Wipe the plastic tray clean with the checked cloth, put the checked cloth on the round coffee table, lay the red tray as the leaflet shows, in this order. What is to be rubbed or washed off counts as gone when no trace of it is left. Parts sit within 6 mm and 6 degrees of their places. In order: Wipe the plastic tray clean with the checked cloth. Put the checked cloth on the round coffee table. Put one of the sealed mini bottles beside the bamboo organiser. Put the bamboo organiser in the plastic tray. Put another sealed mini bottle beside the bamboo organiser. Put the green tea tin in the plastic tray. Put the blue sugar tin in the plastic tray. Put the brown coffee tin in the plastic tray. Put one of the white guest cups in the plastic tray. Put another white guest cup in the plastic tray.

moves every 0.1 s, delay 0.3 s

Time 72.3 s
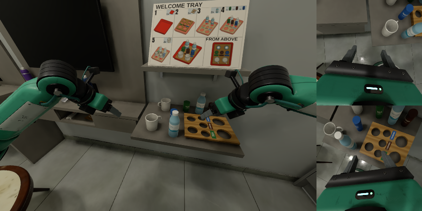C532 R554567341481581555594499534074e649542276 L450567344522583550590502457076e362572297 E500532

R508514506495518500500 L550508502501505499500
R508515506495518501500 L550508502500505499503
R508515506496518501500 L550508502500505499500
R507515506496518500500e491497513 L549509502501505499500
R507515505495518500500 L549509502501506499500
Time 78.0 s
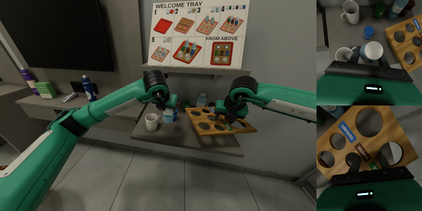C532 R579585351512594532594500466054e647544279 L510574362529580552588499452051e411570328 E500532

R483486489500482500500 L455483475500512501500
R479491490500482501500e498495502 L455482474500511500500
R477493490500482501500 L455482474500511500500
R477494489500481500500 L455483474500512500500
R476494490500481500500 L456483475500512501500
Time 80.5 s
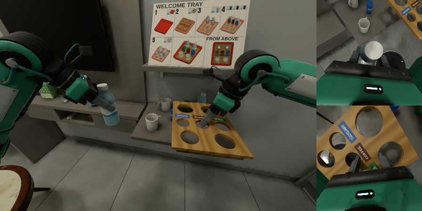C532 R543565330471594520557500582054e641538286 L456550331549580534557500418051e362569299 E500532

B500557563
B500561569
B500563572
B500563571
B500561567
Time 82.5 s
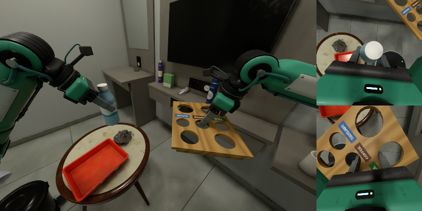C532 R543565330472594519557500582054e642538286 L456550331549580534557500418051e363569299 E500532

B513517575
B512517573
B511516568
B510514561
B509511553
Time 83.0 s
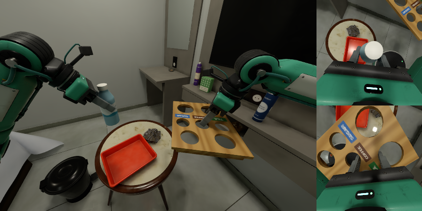C532 R544565330472594520557500582054e642538286 L456550331549580534557500418051e363569299 E500532

B508509542
B506507530
B503504518
hold
hold
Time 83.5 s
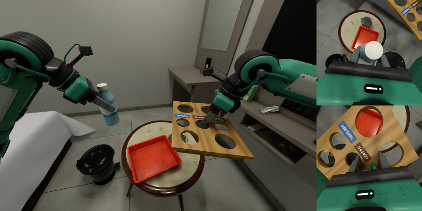C532 R544565330472594520557500582054e642538286 L456550331549580534557500418051e363569299 E500532

hold
hold
hold
hold
R497504501500496500500
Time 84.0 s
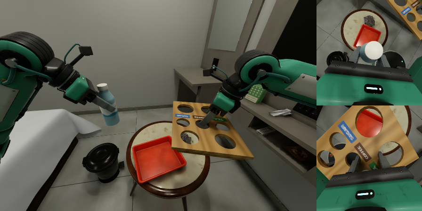C532 R543565330472594520557500582054e642538286 L456550331549580534557500418051e363569299 E500532

R492510503500492500500
R487518506500487501500
R484523508500483501500
R483525509500482500500
R483525508501482500500
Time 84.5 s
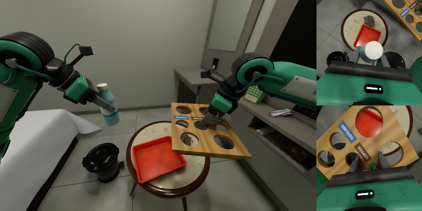C532 R542567331471594518552500585054e641539288 L456550331549580534557500418051e363569299 E500532

R483525508501481501500
R483525508500481501500e488512517
R483525509500482500500
R483525509500482500500
R483525509500482501500
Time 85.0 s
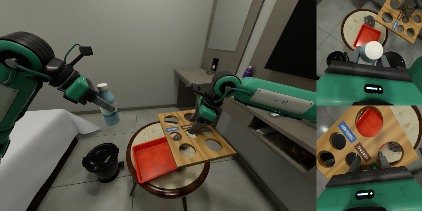C532 R533582336466594508520500598054e636547297 L456550331549580534557500418051e363569299 E500532

R484525508500482501500
R484525508501481500500
R484525509501481500500
R484525509500482500500
R484525509500482500500
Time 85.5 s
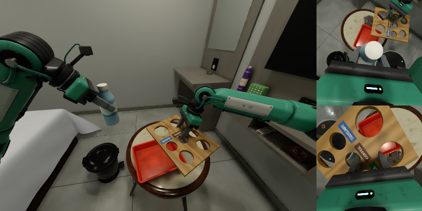C532 R523596341465594495485500599054e627554307 L456550331549580534557500418051e363569299 E500532

R484525509500482500500e477513516
R484525508500482500500e477511515
R485525508500481500500
R485525509500481500500
R484524510501482501500
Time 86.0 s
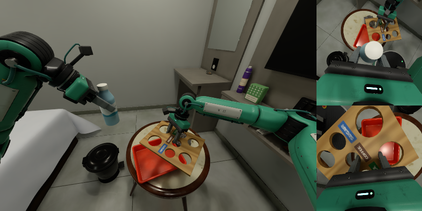C532 R514611347469594484451499587054e615562316 L456550331549580534557500418051e363569299 E500532

R485525509501482501500
R485525509500482500500
R485525510500482500500
R485525510501482500500
R485525510501482500500
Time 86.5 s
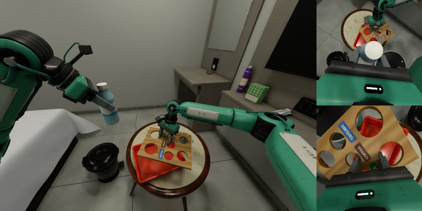C532 R506625352476594474423498564054e601570323 L456550331549580534557500418051e364569299 E500532

R485525510501482500500
R486526510501482500500
R487528509500484500500
R489531507500486500500
R493532505501490500500
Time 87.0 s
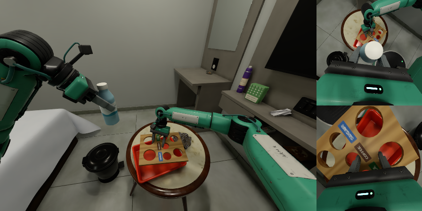C532 R497640358487594468406498533054e584577328 L456550331549580534557500418051e364569299 E500532

R497529503501495500500
R499522501501498500500
R500516500
R500507499
R501501499
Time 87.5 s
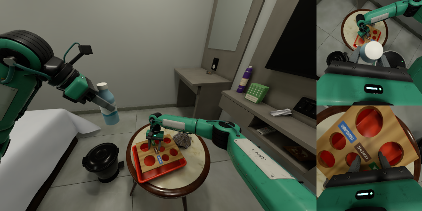C532 R492657362494594466401498511054e570586329 L456550331549580534557500418051e364569299 E500532

hold
hold
R500502498499500499500
R499507496
R499510495500501499500
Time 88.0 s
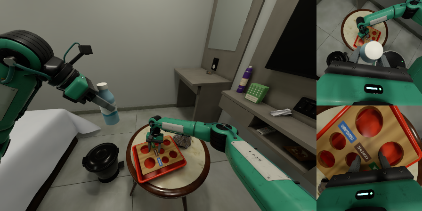C532 R492662362494594467401498511054e569588328 L456550331549580534557500418051e364569299 E500532

R500511497
R501511499
R501511499
R501510499
R501508499500500500522
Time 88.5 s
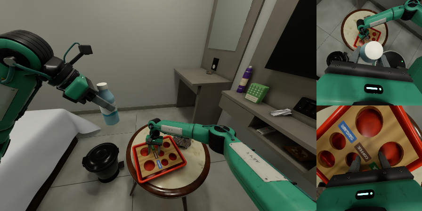C532 R491667361495594466401499511054e568591328 L456550331549580534557500418051e364569299 E500532

R501504499
hold
hold
R500498500
R500493501
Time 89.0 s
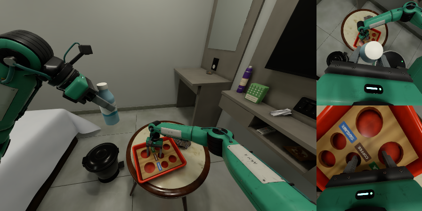C532 R492672361495594466401499511076e567593327 L456550331549580534557500418051e364569299 E500532

R501486503
R503477505500502500500
R505470505500505501500 L502499499
R508468501500510501500e521483501 L504503501
R512470496500515502500e529485500 L508510505500501500500
R514474493500517503500 L515521510500502500500
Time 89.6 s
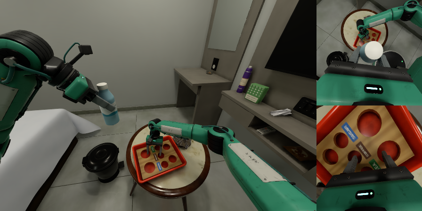C532 R492667362495594466401499513076e567591328 L456550331549580534557500418051e364569299 E500532

R514476494499518503500 L521530514500503500500
R514475494499518502500 L525536518500504500500
R514475493499518502500 L527539519500504500500
R514475493499518503500 L527540519501504500500
R514475493499518503500 L527540519501504500500
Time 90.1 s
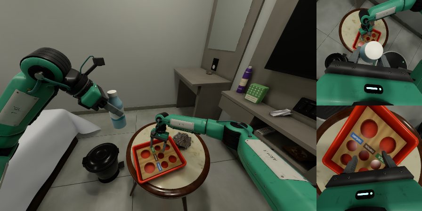C532 R498652361483594470408495539076e584584327 L462560336550580533555499416051e366575301 E500532

R514475493499518503500 L527540520500504500500
R514475494500518502500 L527540520500503500500
R514475494500517502500 L528540520500503500500
R514475494499517503500 L527540520501504499500
R514475494499518503500 L527540520501504499500
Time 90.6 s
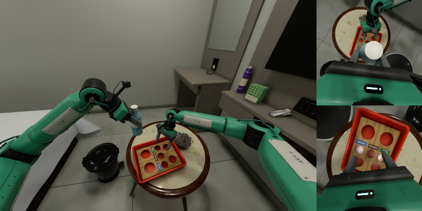C532 R505639358469592477427492568076e601579322 L477583347552580528548500412051e375588305 E500532

R514475494499518502500 L527540520500504500500
R515475494500518502500e524485486 L527540520500504500500
R514475494500518503500 L526540521501504500500
R514475494499518503500 L526540520501503500500
R515475494499517502500 L527540520500503500500
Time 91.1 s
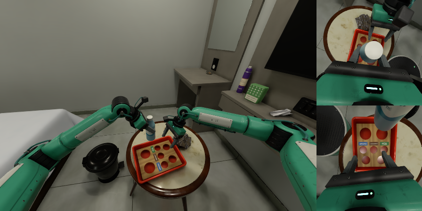C532 R513625355459590488454490588076e616573315 L491606358554580524542499409051e386600309 E500532

R515475495500517502500 L527540520500504500500
R514475495500518502500 L526539520501504499500
R514475495499518503500 L524537519501503499500
R515475494499518503500 L522534517500503500500
R516475494500518502500 L516524513
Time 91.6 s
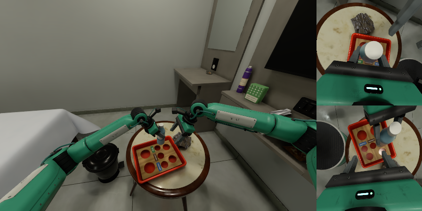C532 R521612352453588503487489599076e628566306 L506629370556581520535500406051e399609312 E500532

R515475494500517502500 L510513508501501500500
R514475495499517502500 L504504503
R515475495499518502500
R515475494500518502500
R515475494500518502500e509486486
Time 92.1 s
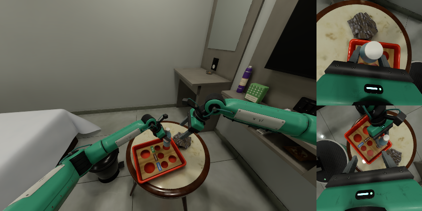C532 R529599349452586519521490597076e637560297 L516645378557580518530500405051e411614313 E500532

R515475495500518502500
R516475495500518502500
R516475494499517502500
R516475494499518502500
R515475494500518502500
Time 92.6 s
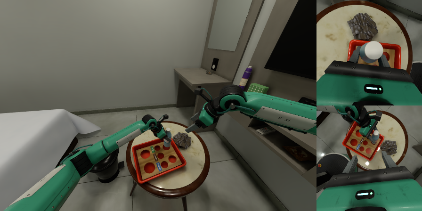C532 R538586347458584534553493584076e643554288 L516646378557580518530500405051e411614313 E500532

R516475494500518502500
R516475494499518502500
R515476494499517502500
R512480495500513501500
R508486496500509501500
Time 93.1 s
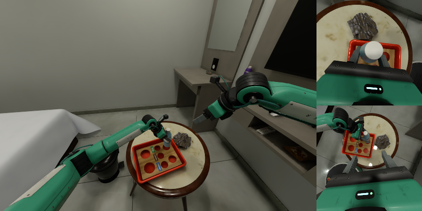C532 R547572344468583546579497561076e647549282 L516646378557580518530500405051e411614313 E500532

R504492497500505500500
R501497498500502500500
hold
hold
hold
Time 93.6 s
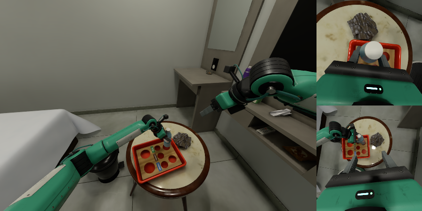C532 R553564342476582551590500543076e648546279 L516646378557580518530500405051e411614313 E500532

R498499499
R497499500 L498499500
hold
hold
L499498499
hold
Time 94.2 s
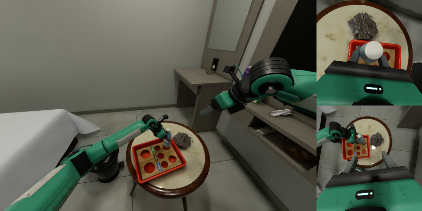C532 R553564342476582551591500543076e648546280 L516646378557580518530500405051e411614313 E500532

L499499499
L497502500
L496506501
L496510501500500499500
L498514501
L499513500
L499510499
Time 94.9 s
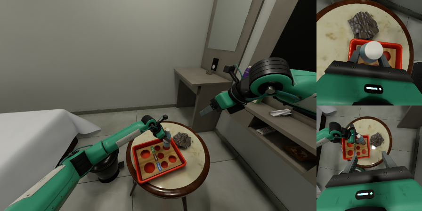C532 R553564342476582551591500543076e648546280 L515648379557580518530500405051e411615313 E500532

L499508499500500500500
L499506499
L500503499
hold
L499498500
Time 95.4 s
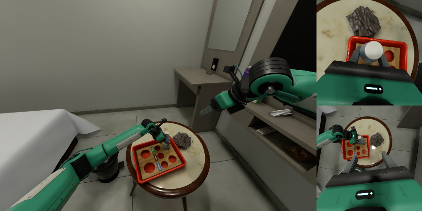C532 R553564342476582551591500543076e648546280 L514655379557580518530500405051e411618311 E500532

hold
hold
hold
L500502499
L500506499
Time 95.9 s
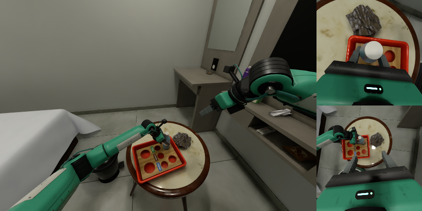C532 R553564342476582551591500543076e648546280 L514656379557580518530500405051e411618311 E500532

L499507499
L499507499500500500514
hold
hold
hold
hold
